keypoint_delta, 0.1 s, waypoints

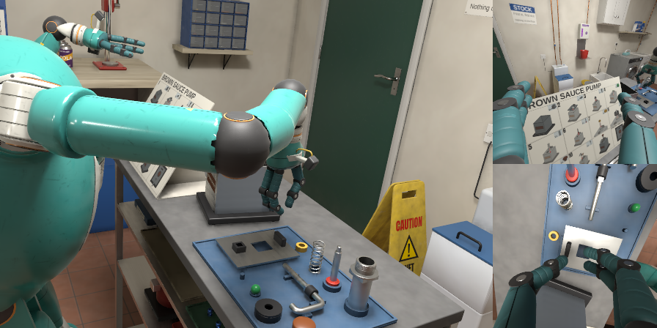R 123 428 909, 7 100 -1, -73 5 -68, 22, tips 0 -19 144, 12 21 146, -12 21 146. L -317 209 1422, 98 17 -1, -1 1 -100, 126, tips 0 75 145, 12 -74 147, -12 -74 147. Base. Camera 559, 4 35 93, 100 -10 0

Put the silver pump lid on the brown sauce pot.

R516556531494503494469498506t500495501i500502501m500502501 L500500500 B500500500
